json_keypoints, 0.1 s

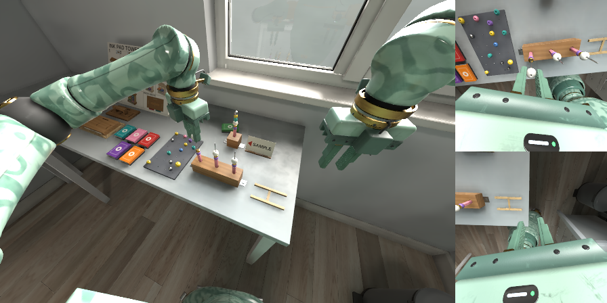R 439 -188 212, 0 1 -100, 0 -100 -1, 26. L 524 158 173, 1 0 -100, -57 -82 0, 19. Base. Camera 205 11 475, 66 9 -74, 14 -99 0
{"right": {"points": [439.7, -188.2, 332.3, 439.4, -164.3, 212.4, 439.4, -210.8, 212.1]}, "left": {"points": [523.5, 158.2, 293.2, 513.2, 141.7, 173.2, 535.4, 173.6, 173.2]}, "base": [0.0, 0.0, 0.000]}

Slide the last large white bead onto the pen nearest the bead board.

{"right": {"points": [440.0, -188.4, 332.1, 439.6, -164.5, 212.2, 439.6, -211.0, 212.0]}, "left": {"points": [525.1, 157.2, 281.6, 516.1, 142.5, 161.6, 536.0, 171.0, 161.7]}}
